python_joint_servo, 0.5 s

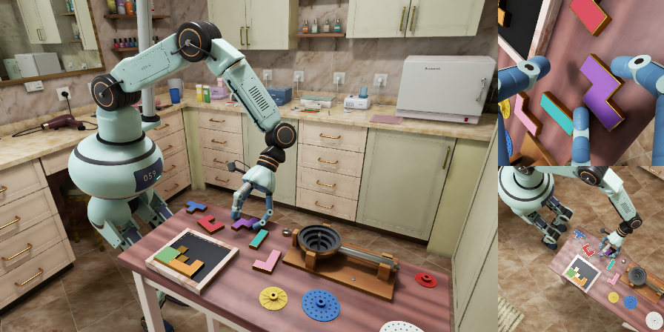R joints -1 51 83 132 -63 141, 497 -154 32, -20 -67 -72, 21 69 -70, 64, tips 0 -40 147, 34 20 147, -35 20 147. Torso joints 236. Base. Camera 798 -749 499, -38 82 -42, 91 40 -4
arm.servo_j([-0.023, 0.897, 1.445, 2.302, -1.103, 2.460])
arm.gripper.move(0.064)
arm.move_thumb(0.000, -0.040, 0.147)
arm.move_index(0.034, 0.020, 0.147)
arm.move_middle(-0.035, 0.020, 0.147)
torso.move(0.236)
base.move(0.000, 0.000, 0.000)

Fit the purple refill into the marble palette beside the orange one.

arm.servo_j([-0.023, 0.906, 1.441, 2.299, -1.098, 2.464])
